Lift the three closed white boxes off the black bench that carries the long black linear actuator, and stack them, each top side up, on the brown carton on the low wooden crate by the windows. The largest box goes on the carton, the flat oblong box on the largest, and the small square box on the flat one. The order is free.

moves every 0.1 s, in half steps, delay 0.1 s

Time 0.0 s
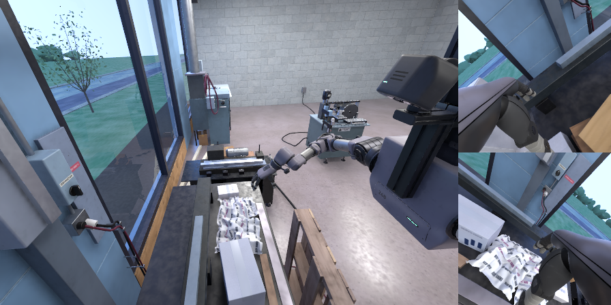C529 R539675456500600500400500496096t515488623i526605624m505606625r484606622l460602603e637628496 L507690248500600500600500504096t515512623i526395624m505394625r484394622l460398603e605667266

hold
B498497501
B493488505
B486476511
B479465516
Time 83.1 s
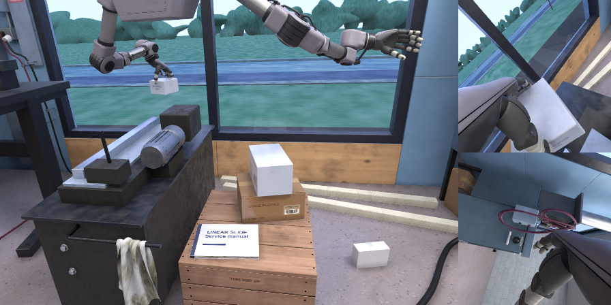C522 R677525563567532433575476562096t515489624i526604625m505604626r484604622l461601604e562500534 L400564713497600498450497413096t515505624i528376612m505376616r482376611l459392599e357525620

Li507517507r492511505 B556462533
Li507517507r492511505 B553464530
Li507517507r492512505 B549466528
Li507517507r492512505 B545469526
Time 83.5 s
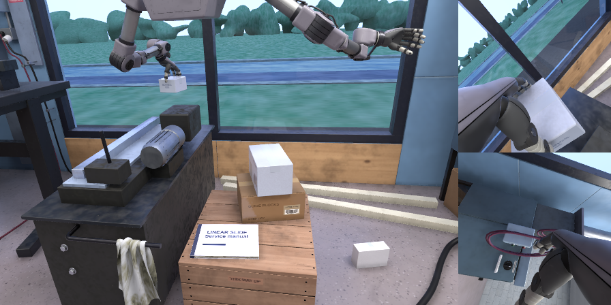C522 R701525599572532439569476569096t515489624i526604625m505604626r484604622l461601604e589500560 L411564723497600498458497409096t515505624i528376612m505376616r482376611l459392599e376525626

Li507517507r492512505 B537475521
Li507517507r492512505 B529480517
Li507517507r492512505 B520486512
R496502498 Li507517507r492512505 B511492507
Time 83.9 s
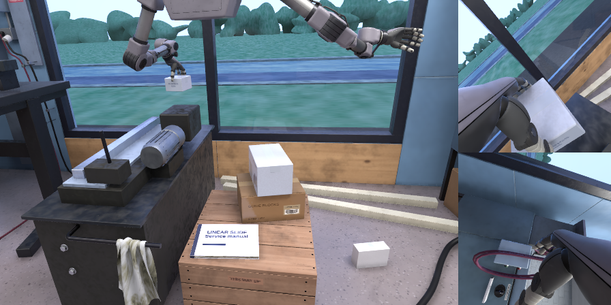C522 R713524622576532443565476572096t515489624i526604625m505604626r484604622l461601604e603500576 L416564730498600498463497407096t515505624i528376612m505376616r482376611l459392599e387525631

Li507517507r492511505 B505494502
Li507517508r492511505 B505488500
Li507517508r491511505 B508483499
Li507517507r491512505 B508489499
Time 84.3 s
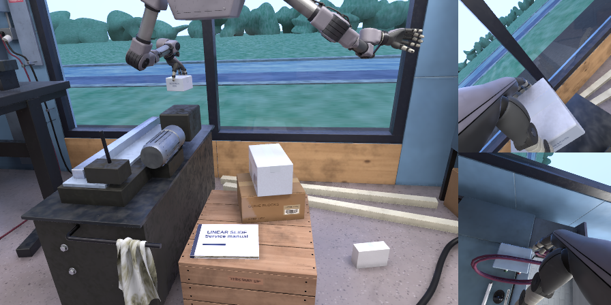C522 R717525623576532443565476573096t515489624i526604625m505604626r484604622l461601604e608500578 L420564731497600498464497407096t515505624i528376612m505376616r482376611l459392599e392525632

Li507517507r491512505
Li507517507r491512505
Li507517508m501512503r491511505
Li507517507m501512503r491511505
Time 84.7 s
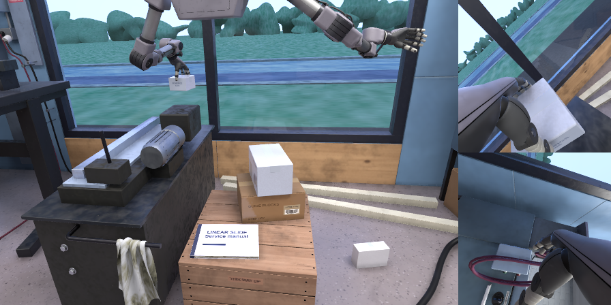C522 R718525624576532443565476573096t515489624i526604625m505604626r484605622l461601604e609500578 L421564732497600498463497407096t515505624i528376612m505376616r482376611l459392599e393525633

Li507517507m501512503r491511505
Li507517507m501512503r491512505
Li507517507m501512503r491512505
Li507517507m501512503r491511504
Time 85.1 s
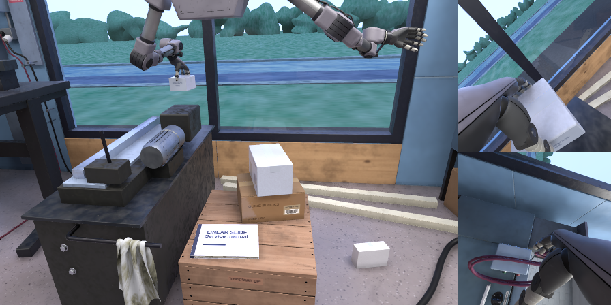C522 R718525624576532443565476573096t515489624i526604625m505604626r484605622l461601604e609500578 L422564732497600498463497407096t515505624i528376612m505376615r482376611l459392599e393525633

Li507517507m501512503r491511504
Li507517507m501512503r491511504
Li507517507m501512503r491510504
R499502502498498499500 L499500502t501457498i507517507m501512503r491510504
R499502502494496499500 L499510502i507517507m501512503r491510504
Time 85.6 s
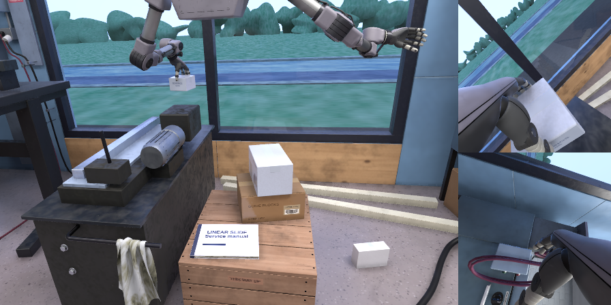C522 R718525624576532443564476573096t515489624i526604625m505604626r484605622l461601604e609500578 L422564732497600498463497407096t515505624i528376612m505376615r482376610l459392599e393525633

R500506504486494498500 L499530502i507517507m501512503r491510504
R499508506477490496500 L499548502i507517507m501512503r491510504
R499512506471488496500 L497566501i507517507m501512503r491510504
R498514505468486494500 L497578501i507517507m501512503r491510504
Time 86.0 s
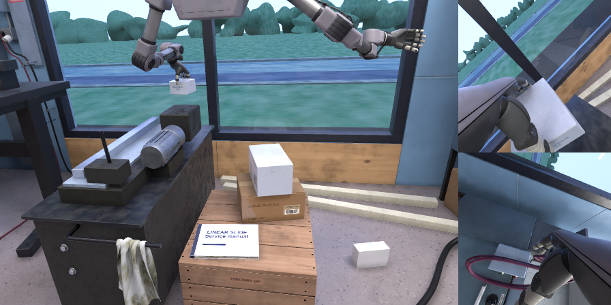C522 R719526625580523444560484579096t515489624i526604625m505604626r484605622l461601604e608501578 L422573732498600498463497407096t515505624i528376612m505376615r482376610l459392599e398527631

R496518509465484495500 L497590501i507517507m501512503r491510504
R496520509465484495500 L498592504i507517507m501512503r491510504
R496520509467486496500 L498592504i507517507m501512503r491510504
R494524508467486496500 L497592503i507517507m501512503r491510504
